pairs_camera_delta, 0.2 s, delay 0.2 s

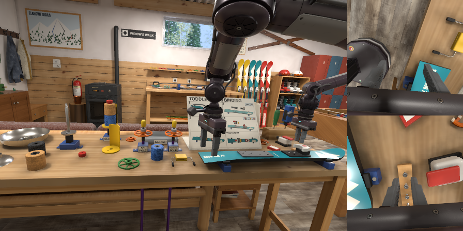R 699 137 949, -6 97 23, -14 -24 96, 20. L 129 121 633, -6 97 24, -34 -24 91, 68. Base. Camera 385, 6 -97 -24

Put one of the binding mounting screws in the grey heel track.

R: position x=-4 y=+27 z=+6 rotation rx=-0.1 ry=+0.5 rz=+0.1 | L: position x=+0 y=+0 z=+0
